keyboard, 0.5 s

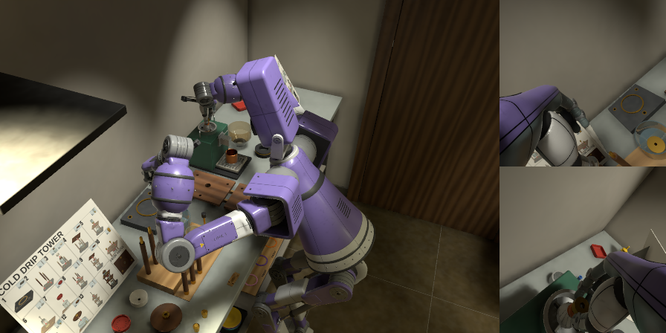R -183 1084 1645, -1 100 0, 12 1 99, 17, tips 13 31 124, 24 63 125, 6 63 124, -10 42 56. L -274 929 1039, 0 100 0, 85 0 -53, 43, tips 15 -18 124, 24 -75 126, 6 -76 125, -10 -40 66. Base. Camera 1313, 0 64 77, 100 -1 0

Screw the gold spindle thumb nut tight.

R> w1 q1 z5 thumb -4 -18 5 index 2 12 3 middle 0 8 2 L> x1
